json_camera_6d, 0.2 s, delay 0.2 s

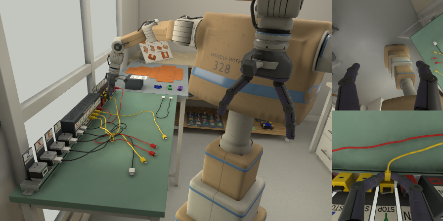R -329 -82 1406, -27 87 41, -8 41 -91, 11, tips 0 -14 145, 0 14 146. L 183 20 509, -5 91 42, -77 -30 57, 126, tips 0 75 146, 0 -74 147. Base. Camera 583, 5 -91 -42
{"right": {"position": [-0.329, -0.082, 1.406], "rotation": [0.961, 0.273, 0.044, -0.075, 0.409, -0.909], "gripper": 0.011, "thumb": [0.000, -0.014, 0.145], "index": [0.000, 0.014, 0.146]}, "left": {"position": [0.183, 0.020, 0.509], "rotation": [-0.641, 0.292, -0.710, -0.766, -0.302, 0.567], "gripper": 0.126, "thumb": [0.000, 0.075, 0.146], "index": [0.000, -0.074, 0.147]}, "base": [0.000, 0.000, 0.000]}

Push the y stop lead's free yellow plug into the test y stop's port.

{"right": {"position": [-0.320, -0.090, 1.390], "rotation": [0.963, 0.255, 0.081, -0.030, 0.405, -0.914], "gripper": 0.014, "thumb": [0.000, -0.016, 0.145], "index": [0.000, 0.015, 0.146]}, "left": {"position": [0.183, 0.020, 0.509], "rotation": [-0.641, 0.292, -0.710, -0.766, -0.303, 0.567], "gripper": 0.126, "thumb": [0.000, 0.075, 0.146], "index": [0.000, -0.074, 0.147]}, "base": [0.000, 0.000, -0.001]}
